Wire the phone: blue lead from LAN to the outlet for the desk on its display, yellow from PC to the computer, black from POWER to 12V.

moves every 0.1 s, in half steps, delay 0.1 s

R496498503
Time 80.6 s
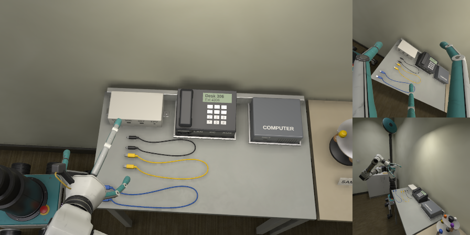C566 R455719325506564576600491499175t500404700i583548700m417548700e418738220

R496490503t500506500i495497500m505497500
R496478503t500512500i490494500m510494500
R498476504t500512500i490494500m510494500
R498482504t500511500i491495500m509495500
Rt500511500i490495500m510495500
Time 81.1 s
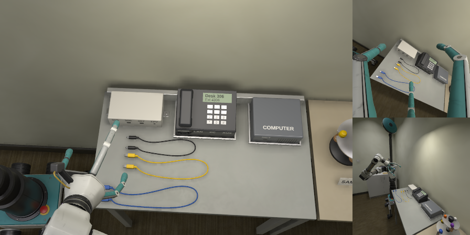C566 R455717325506564577600491499157t500415700i573542700m427542700e418737221

Rt500511500i491495500m509495500
Rt500511500i491495500m509495500
Rt500511500i491494500m509494500
Rt500511500i491494500m509494500
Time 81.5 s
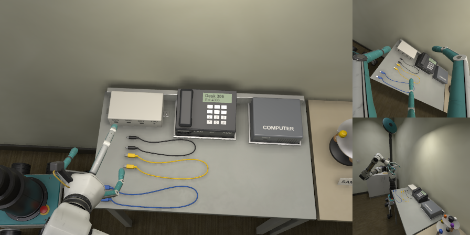C566 R455716325506564576600492499130t500430700i562536700m438536700e419736221

Rt500511500i490494500m510494500
R496496503t500511500i490495500m510495500
R496496505t500511500i490495500m510495500
Rt500512500i490494500m510494500
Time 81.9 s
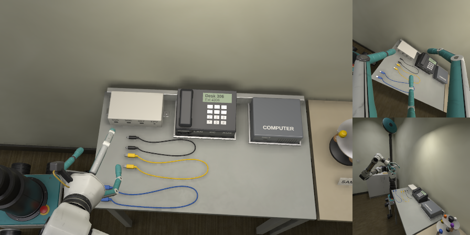C566 R455716325506564577600492499101t500445700i550529700m450529700e419736221

Rt500512500i490494500m510494500
Rt500512500i490494500m510494500
Rt500512500i489494500m511494500
Rt500512500i489494500m511494500
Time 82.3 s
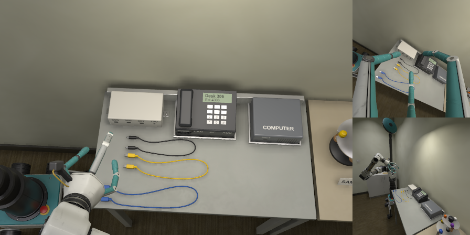C566 R455716325506564577600492499071t500460700i537521700m463521700e419736221

Rt500513500i489494500m511494500
R496492503t500513500i489494500m511494500
R495480502t500506500i489493500m511493500e496492503
R495464502t500506500i495497500m505497500e493478505
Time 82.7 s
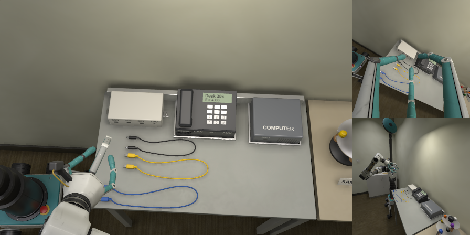C566 R455716325506564577600492499038t500477700i523514700m477514700e419736221

R492448503499500497500i495497500m505497500e489464508
R494438504t500510497i489494496m511494496e489452510
R496430503t500501500i498499500m502499500e490442511
R499430502i501500500m499500500e491440509
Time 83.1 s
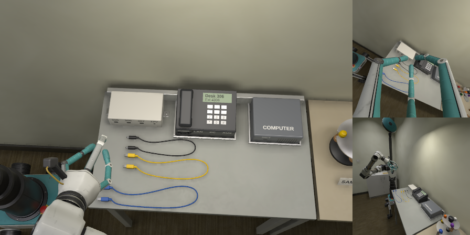C566 R454709325507564576600491499019t500485699i514508699m486508699e418730223

R499436502i504502502m496502502e490444506
R498442504t500499500e489448504
R498446504e488452503
R498442504e489448504
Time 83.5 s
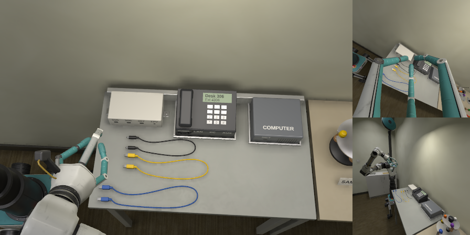C566 R454698325507564576600491499021t500483700i515508700m485508700e417720225

R498442504e488448501
R499442502e488448501
R499444502e491448500
R499448502e491454500
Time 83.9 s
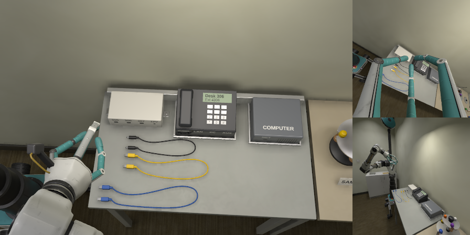C566 R454689325507564576600491499021t500483699i515508700m485508700e416711226

R498446504500500500500e493452501
R498446504e493452501
R498444504e493450501
R499450502e492452498
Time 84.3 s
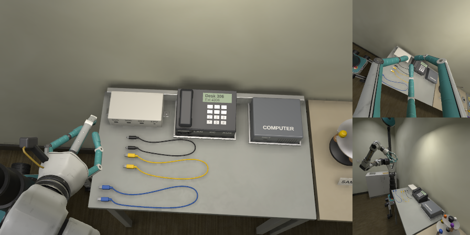C566 R455680325506564576600491499021t500483699i515508700m485508700e415702227

R499460502e491460496
R499474502499500502500e493476497
hold
R498494504
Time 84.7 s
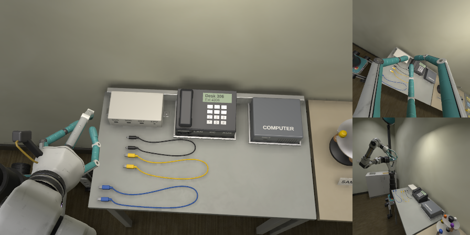C566 R455673325506564576600491499021t500483699i515508700m485508700e414695227

hold
hold
hold
B500499502
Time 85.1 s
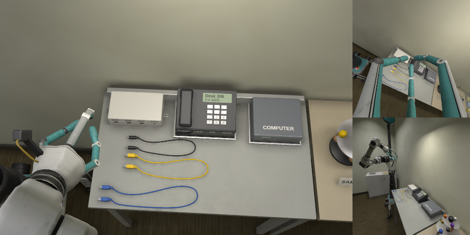C566 R455673325506564576600492499021t500483699i515508700m485508700e414695227

B499494507
B499487515
B498480524
B498473532
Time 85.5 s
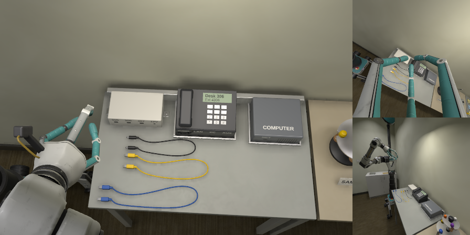C566 R455673327503565576600492503021t500483699i515508700m485508700e416695227

B498467539
B498462546
B497457552
B497452559
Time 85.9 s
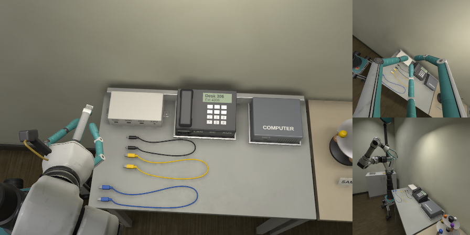C566 R455673327494565576598492515021t500483699i515508700m485508700e427695223

B497447564
B497443569
B498440573
B498437577
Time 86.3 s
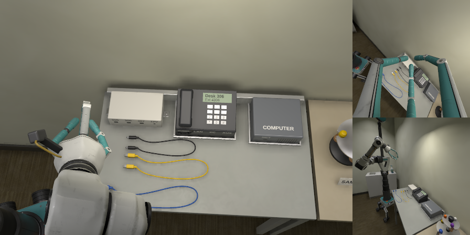C566 R453673328479565573593492535021t500483699i515508700m485508700e447695221

B498435579
B497434581
B498433582
B498432583
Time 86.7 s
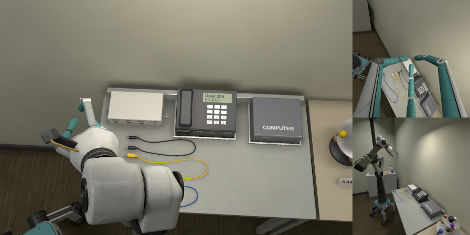C566 R452673329461564566582492556021t500483699i515508700m485508700e471695224

B498432582
B497434580
B497436578
B498439575
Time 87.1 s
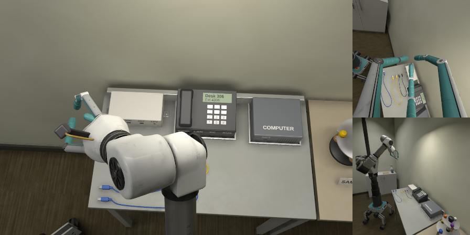C566 R451673330446564554566492575021t500483699i515508700m485508700e495695234

B498441571
B497445566
B497450562
B498455556
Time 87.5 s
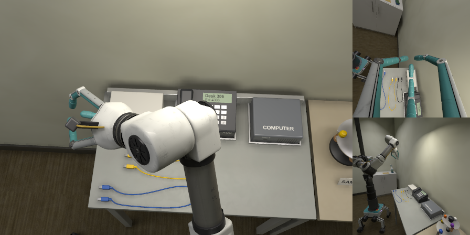C566 R449673331436564542549492587021t500483699i515508700m485508700e513694247

B498459549
B498465542
B498471535
B498478528
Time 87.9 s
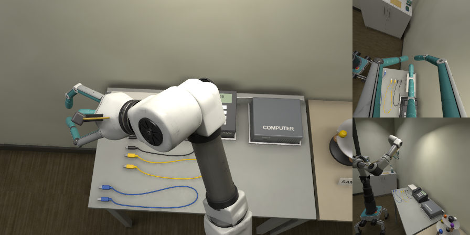C566 R448673331431564532535492593021t500483699i515508700m485508700e524694258

B498484520
B499491511
hold
hold
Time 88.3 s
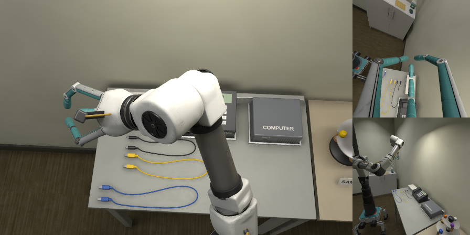C566 R448673331429564529531492595021t500483699i515508700m485508700e528694264

hold
hold
R496496494501498503500
R489492490498498508500
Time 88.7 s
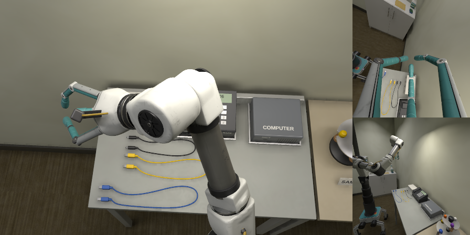C566 R447673332429565529531492595021t500483699i515508700m485508700e528694264

R478488485498496513500e504512491
R467482480496494518500e508508488
R459476474495490524500e510510485
R451468468492488530500e506518487
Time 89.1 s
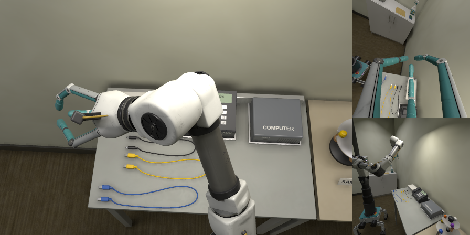C566 R443671329424559526529495596021t500483699i515508700m485508700e528695263

R447460463489488537500e507520486
R446450461486488542500e504528487
R446442456481486549500e506530483
R451430454478486556500e507532481
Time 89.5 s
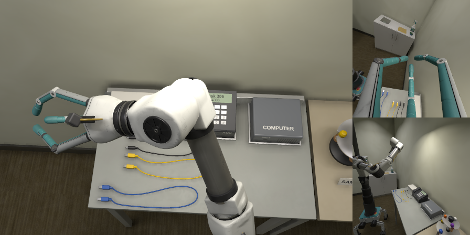C566 R434663323412544517522507597021t500483699i515508700m485508700e529698261

R456420457471486561500e509532477
R465412461464488565500e506538478
R479406470456490568500e508536475
R494404484448490571500e506540474
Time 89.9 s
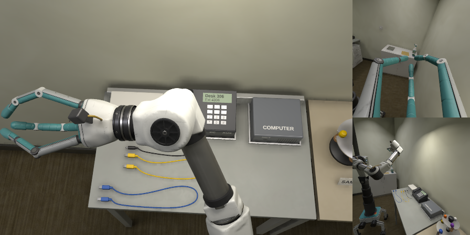C566 R427648315401513505509528595021t500483699i515508700m485508700e530702259

R510404503440492573500e508540470
R525410526431494574500e505544471
R538426551423496574500e507544468
R550448577414496574500e506544465
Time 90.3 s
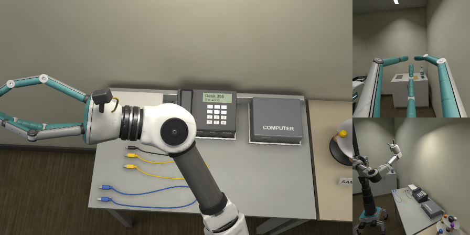C566 R430630316403474504487559580021t500483699i515508700m485508700e531707255

R557480603404498571500e507542463
R558516623397498568500e505542462
R553560639388496562500e506542461
R544606645382496557500e504540460
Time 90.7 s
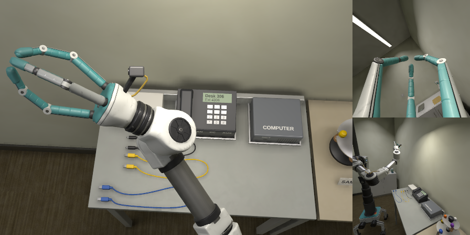C566 R440625334420446525457581540021t500483699i515508700m485508700e532713250

R529654643376494551500e505538458
R512696628368490548500e506536456
R498730601358486547500e507532452
R492744567347480555500e510528447
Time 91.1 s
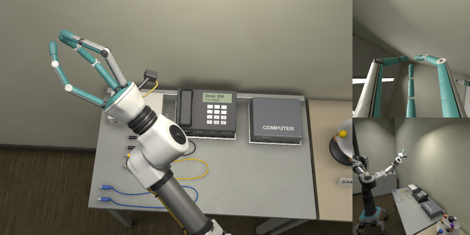C566 R447651360433454559433572480021t500483699i515508700m485508700e532719244

R495728529344480563500e511522445
R501696498353484567500e512514446
R504670478363490563500e513508451
R506664465371498560500e511508454
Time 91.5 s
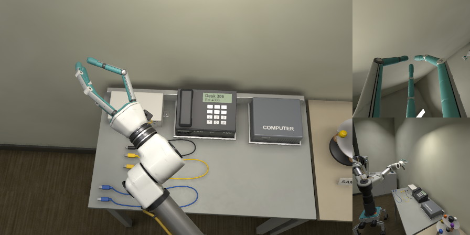C566 R447690367435490575424505435021t500483699i515508700m485508700e533725236

R506670456375504553500e506512459
R504684446377510548500e501520461
R501692434380514542500e496526463
R498694421383518535500e493530463
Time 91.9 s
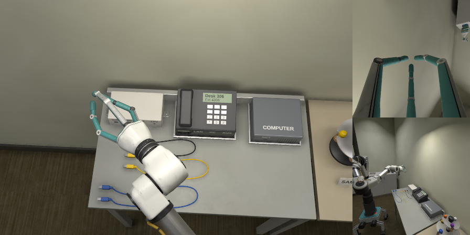C566 R449721360435524572432441457021t500483699i515508700m485508700e534728229

R498686411388520531500e491530463
R498674402395522525500e490530464
R500656398404522520500e490528466
R501636396411522515500e491524469
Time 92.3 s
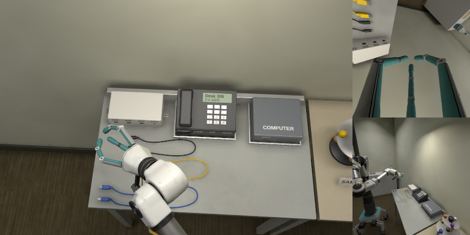C566 R449754344435553555443419510021t500483699i515508700m485508700e532734223

R500618398420522510500e491520472
R499600404428520508500e491518473
R500584411437518506500e492516476
R500568422445516503500e494514480
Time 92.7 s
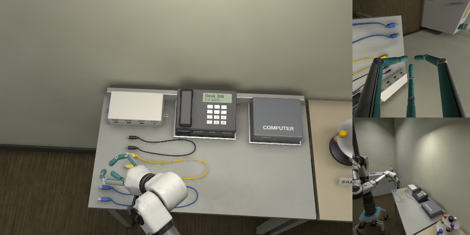C566 R449775327436569535452429552021t500483699i515508700m485508700e530738218

R501552434455512501500e495510482
R501538447465510499500e497506488
R499526460476506500500e498504490
R499516475485504499500
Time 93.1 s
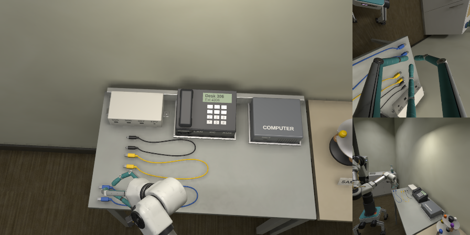C566 R450784315438575522458444571021t500483699i515508700m485508700e529740215

R497506488
hold
R497500496498500499500
R498498499
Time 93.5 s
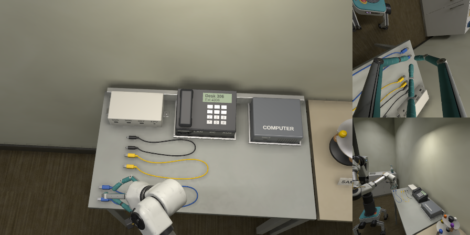C566 R450786313438576519459448575021t500483699i515508700m485508700e529741214

R498498499
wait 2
R487516494505504494500
R477534489510506489500
R465556481513510482500
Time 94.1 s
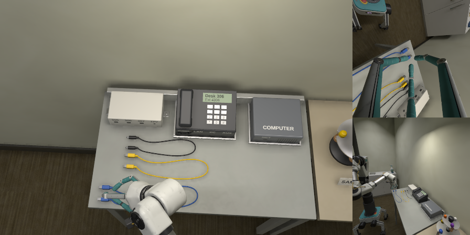C566 R450786313439577519459448575021t500483699i515508700m485508700e529741214

R457566479517510479500
R456568481516510481500
R459562485512508484500
R468550489510506489500
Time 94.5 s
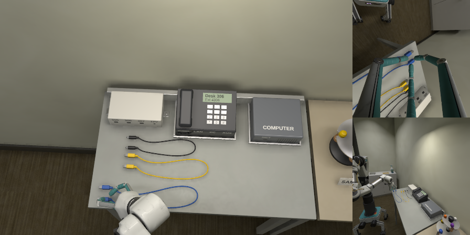C566 R445797310448580528457446573021t500483699i515508700m485508700e524747209

R475538492505504494500
R485526495
R490516497501502498500
R496506503
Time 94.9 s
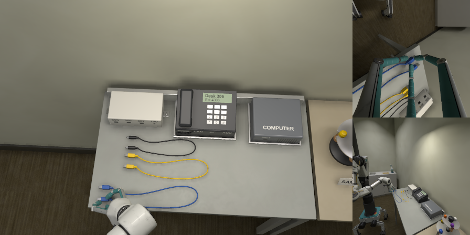C566 R441805309452582533456446572021t500483699i515508700m485508700e520752206

R497502507
R498502508
R497504510
R498504508491500500500m498498500
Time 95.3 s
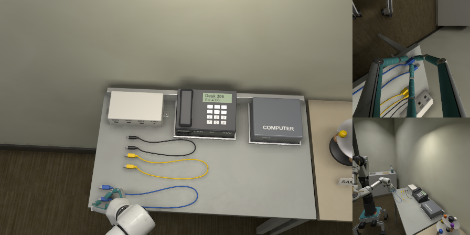C566 R441805310453582534457445572020t500483699i515508700m487509699e519753206

R498504508482500500500
R497504510471500500500m498496500
R497504510464500501500
R499504511461498503500m499495500
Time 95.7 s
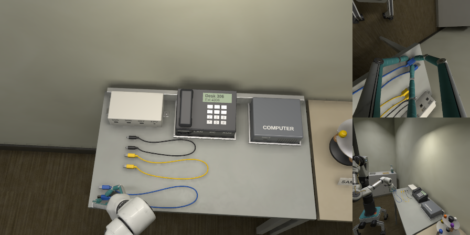C566 R441806312453584528457451576022t500483699i515508700m485511700e518753212

R501502512458498509500m501498500
R504502511463496518500
R505502509469498527500t500498501
R507504503481498535500m502500500
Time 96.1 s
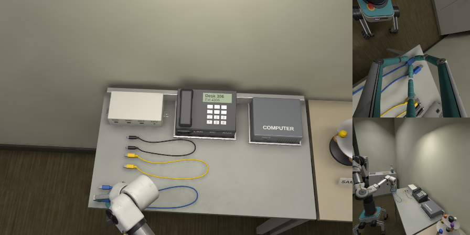C566 R441807312449586508458467584020t500485699i515508700m484507700e517752224

R506504501491500538500t500497501m501500500
R504504497498500528500
R501502498
hold
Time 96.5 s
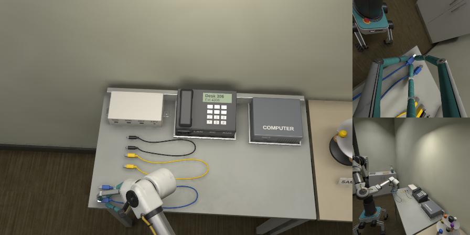C566 R441807312434575500463467587020t500484699i515508700m486508700e517752225

hold
hold
Rm500501500
Rt500504500i495497500m505498500
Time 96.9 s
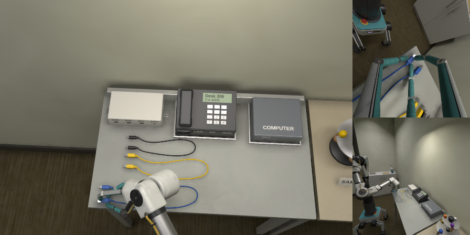C566 R441807312432573500464466587020t500483700i515508700m486508700e517752224

R498502499t500505500
Rt500505500i495497500
R498502499t500508497i491495496m510493496
Rt500516494i481489491m521486490
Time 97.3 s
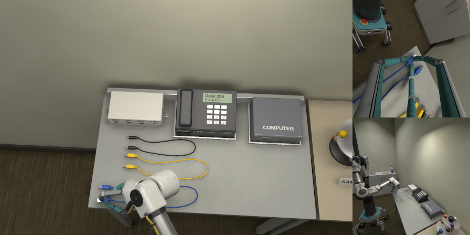C566 R441807312432573500464466587014t500487700i510506700m488509701e517752224

Rt500523491i473484486m530481485
R498498499500500500500i475485488
R498492499
R502482496500504500500
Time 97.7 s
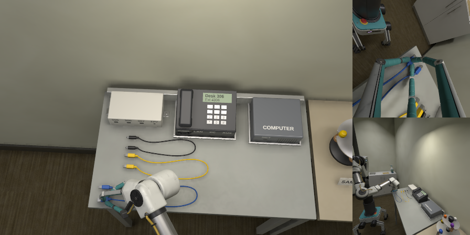C566 R441807313432573501464466587007t500490698i505503697m489509700e517752224

R507466495502516501500
R519454493504528502500i480489490
R534448494505538503500t500516494i493495496m515482490
R547452500506544505500t500492504i525513513m482505507
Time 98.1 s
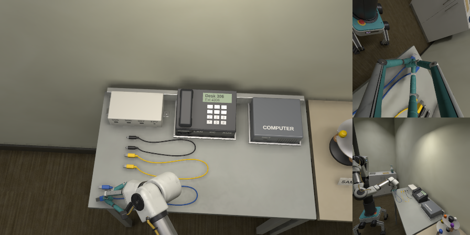C566 R443803312431572506471465589008t500498696i483491686m510502692e519751220

R558460508506548505500
R545474508505536504500i524513512
R526484506m493498502
R508494502502508501500m498496500
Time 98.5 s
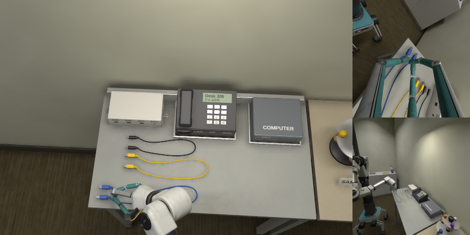C566 R451796314433570525494462592003t500490700i503502697m493509699e524747208

hold
R498498499
hold
R506496501500506500500
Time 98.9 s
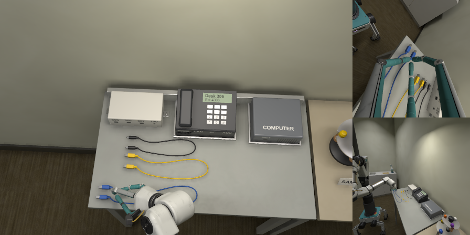C566 R453796315434570528498461592007t500490700i508505699m491505699e525747206

R522492506502516501500
R534488507504524502500
R542486509503528504500
R549488513503534504500
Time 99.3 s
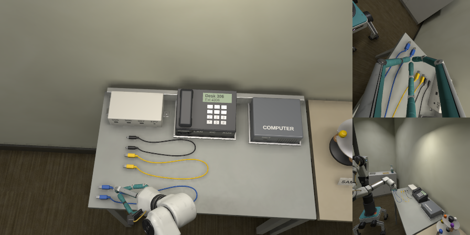C566 R456795316436569533504461592007t500490700i508505699m491505699e525746203

R562488519505540504500
R571488523505546504500
R575488525506548505500
R577492528506550505500
